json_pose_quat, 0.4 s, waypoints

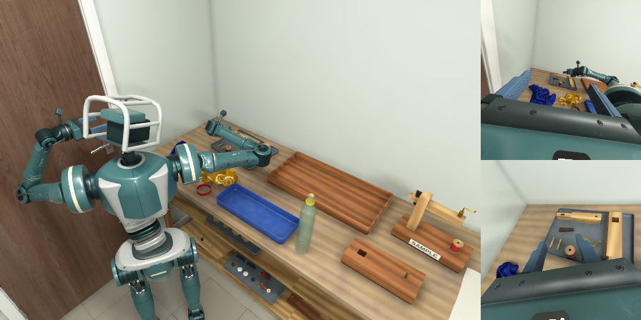R 435 -486 1017, 67 -48 -57, -61 -79 -4, 56. L 303 103 1261, 41 -91 -7, -91 -41 6, 110. Base. Camera -1003 -71 1944, 75 -26 -61, -34 -94 -1
{"right": {"position": [0.435, -0.486, 1.017], "rotation": [0.132, 0.835, -0.295, 0.446], "gripper": 0.056}, "left": {"position": [0.303, 0.103, 1.261], "rotation": [0.389, 0.626, -0.379, 0.560], "gripper": 0.110}, "base": [0.000, 0.000, 0.000]}

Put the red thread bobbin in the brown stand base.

{"right": {"position": [0.464, -0.508, 0.880], "rotation": [0.161, 0.832, -0.357, 0.392]}}
